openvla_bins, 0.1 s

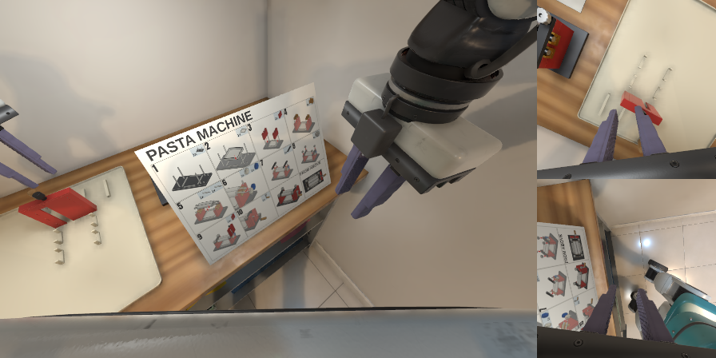R 136 32 303, 0 60 80, 33 75 -57, 37. L -512 -8 416, 0 60 80, -33 75 -57, 31. Base. Camera 490, 0 -61 -80

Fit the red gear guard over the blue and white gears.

128 128 128 128 128 128 73 122 131 125 128 124 122 61 128 128 128
